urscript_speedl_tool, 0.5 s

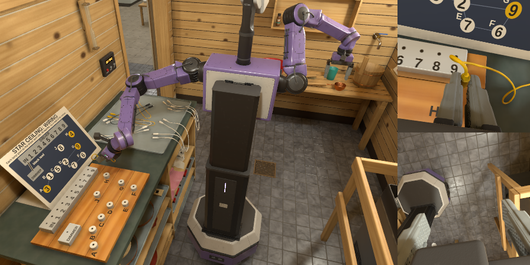R 741 662 1338, 0 100 0, 96 0 -26, 94. L -453 880 924, -68 71 18, 25 -2 97, 10. Base. Camera 1023, 0 62 79, 100 -1 0

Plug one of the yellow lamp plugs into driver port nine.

speedl(in_tool([0.000, 0.000, 0.000, 0.00, 0.00, 0.00]), a=5) # right
rq_move(0) # right
speedl(in_tool([-0.007, -0.009, 0.008, 0.01, 0.02, 0.00]), a=5) # left
rq_move(255) # left
set_base([0.000, 0.000, 0.000])
